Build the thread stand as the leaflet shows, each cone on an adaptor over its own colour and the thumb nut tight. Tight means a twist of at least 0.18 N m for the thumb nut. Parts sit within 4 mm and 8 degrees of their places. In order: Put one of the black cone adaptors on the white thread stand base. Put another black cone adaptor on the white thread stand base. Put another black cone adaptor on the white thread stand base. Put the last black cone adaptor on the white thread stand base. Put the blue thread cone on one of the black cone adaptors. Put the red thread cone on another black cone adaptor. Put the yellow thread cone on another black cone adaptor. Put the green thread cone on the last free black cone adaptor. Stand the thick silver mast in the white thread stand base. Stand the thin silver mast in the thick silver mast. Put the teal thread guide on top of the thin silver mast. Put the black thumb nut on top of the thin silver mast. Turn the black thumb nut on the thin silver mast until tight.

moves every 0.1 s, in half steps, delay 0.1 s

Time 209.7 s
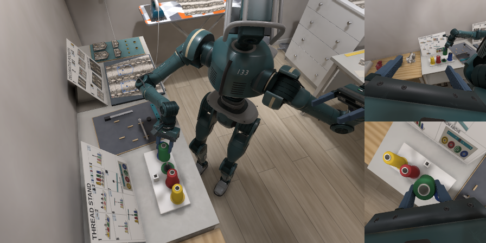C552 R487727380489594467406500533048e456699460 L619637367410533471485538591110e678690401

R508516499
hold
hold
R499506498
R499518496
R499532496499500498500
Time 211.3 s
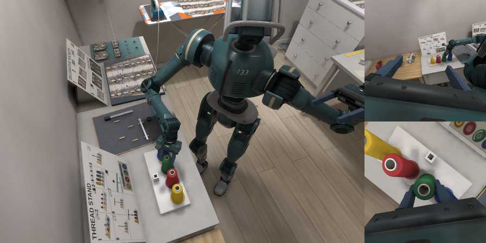C552 R488751379490594467405501531048e461707464 L619637367410533471485538591110e678690401

hold
hold
R500504500500500500516
hold
hold
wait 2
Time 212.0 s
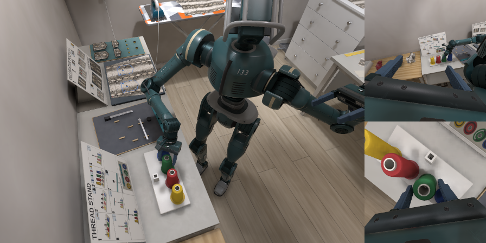C552 R488752379490594467405501531064e461708464 L619637367410533471485538591110e678691401

hold
R501490502
R501476504
R498458507
R491446510502502499500
R468444517504508500500
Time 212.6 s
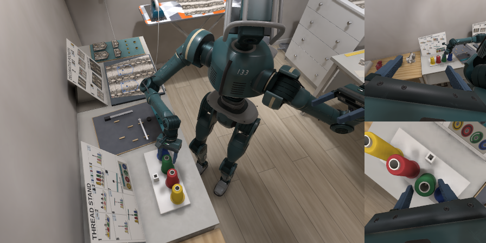C552 R488747380490594466405501531064e460706464 L619637367410533471485538591110e678690401

R442446521506512500478
R413464526510518498500
R392482532512522497500
R386494539514522497500
R386502543511522496500
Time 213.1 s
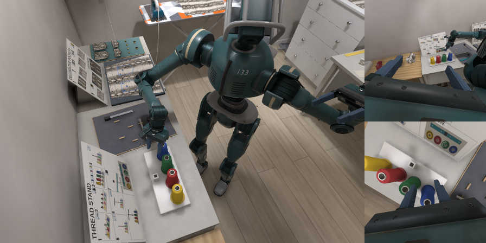C552 R469735386487596475410500544042e453698469 L619637367410533471485538591110e678691401

R389508551511522496500
R392512558511522496500
R395514561509520494500
R399516566509520494500
R404516573509520494500
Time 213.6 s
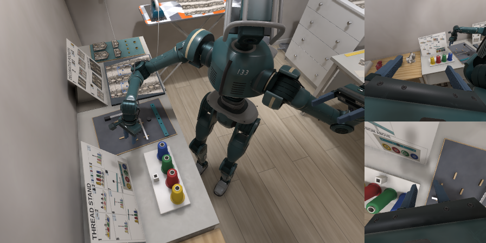C552 R438738401488599488421498561042e448693482 L619637367410533471485538591110e678691401

R407518576508520493500
R411520580508520493500
R415522583508520493500
R419522588505520491500
R425524592505520491500
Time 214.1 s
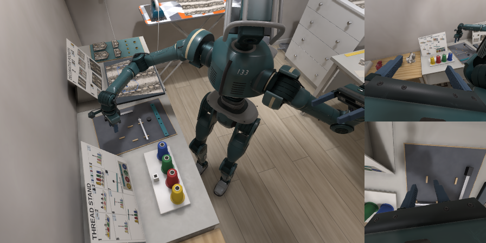C552 R410744425495600498436498577042e446688495 L619637367410533471485538591110e678691401

R433528596505520491500
R437530596505520491500
R446534590505520491500
R454534580503518492500
R471530557502512493500
